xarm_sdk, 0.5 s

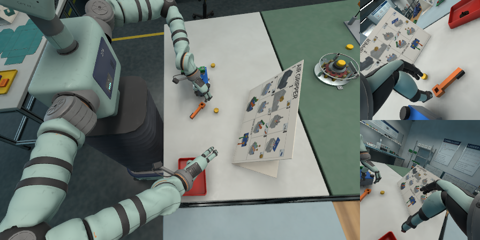R 388 -308 1086, 14 50 -85, 88 32 34, 81, tips 13 -10 103, 18 89 104, 3 90 105. L 423 28 952, 0 0 -100, -75 67 0, 43, tips 13 -12 104, 18 -67 105, 4 -67 106. Base. Camera 381 -484 1714, -8 46 -88, 99 -4 -12
right.set_servo_cartesian([387.5, -308.2, 1085.6, 158.2, -23.5, 119.2])
right.set_gripper_position(850)
right.move_thumb(12.6, -10.3, 103.3)
right.move_index(17.8, 89.0, 104.3)
right.move_middle(3.4, 89.6, 105.3)
left.set_servo_cartesian([422.6, 28.3, 952.1, 180.0, -0.1, -131.8])
left.set_gripper_position(451)
left.move_thumb(12.8, -11.6, 104.2)
left.move_index(17.6, -66.7, 105.3)
left.move_middle(3.5, -67.1, 105.5)
base.move(0.0, 0.0, 0.0)

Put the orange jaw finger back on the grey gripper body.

right.set_servo_cartesian([387.2, -307.2, 1086.1, 158.2, -23.5, 119.2])
left.set_servo_cartesian([422.5, 29.6, 895.1, 179.9, -0.2, -131.2])
left.move_thumb(12.9, -11.6, 104.2)
left.move_middle(3.6, -67.2, 105.5)
